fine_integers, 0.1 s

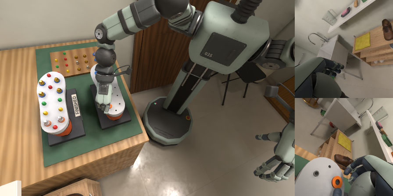R 513 -341 183, 0 0 -100, 94 35 0, 19, tips 14 17 91, 14 61 92, 5 37 62, -8 34 55. L 546 136 380, 0 0 -100, -100 0 0, 81, tips 13 10 103, 18 -89 104, 3 -89 105, -11 -90 102. Base. Camera 750 -158 737, -53 -8 -84, -38 91 15
51272,-34141,18254,17947,25781,-18,1941,1357,1701,9062,1404,6140,9155,540,3665,6207,-829,3386,5516,54562,13587,37952,22206,-22209,-26,8060,1260,1028,10332,1775,-8898,10428,334,-8947,10526,-1057,-9014,10208,0,0,0

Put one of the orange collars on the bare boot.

51275,-34125,18021,17951,25779,-17,1923,1308,1714,9085,1401,6141,9151,542,3637,6170,-827,3386,5527,54560,13607,37941,22208,-22217,-15,8060,1260,1028,10332,1776,-8898,10428,334,-8947,10526,-1057,-9014,10208,0,-1,4
